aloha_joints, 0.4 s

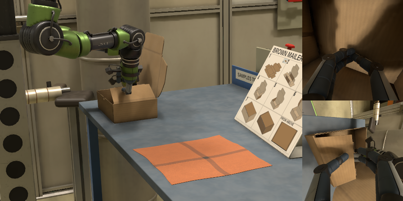R joints -21 -22 112 11 -85 -68, 308 -3 133, 2 79 -62, 2 62 79, 22, tips 0 -18 144, 12 20 146, -12 21 147. L joints -23 -8 87 -18 -88 -65, 372 83 16, 0 -34 -94, 0 94 -34, 0, tips 0 2 142, 12 -3 145, -12 -3 145. Torso joints 784. Base. Camera -243 -1759 536, 34 91 -25, 93 -36 -4
[-0.409, -0.134, 1.523, -0.319, -1.528, -1.128, 0.00, 0.000, 0.002, 0.142, 0.012, -0.003, 0.145, -0.012, -0.003, 0.145, -0.369, -0.376, 1.949, 0.191, -1.490, -1.181, 0.17, 0.000, -0.018, 0.144, 0.012, 0.020, 0.146, -0.012, 0.021, 0.147, 0.784, 0.000, 0.000, 0.000]

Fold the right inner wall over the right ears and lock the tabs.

[-0.409, -0.130, 1.508, -0.321, -1.524, -1.126, 0.00, 0.000, -0.008, 0.138, 0.012, 0.006, 0.141, -0.012, 0.008, 0.140, -0.427, -0.354, 1.920, 0.134, -1.503, -1.120, 0.01, 0.000, -0.006, 0.140, 0.012, 0.009, 0.142, -0.012, 0.009, 0.143, 0.783, 0.000, 0.000, 0.000]
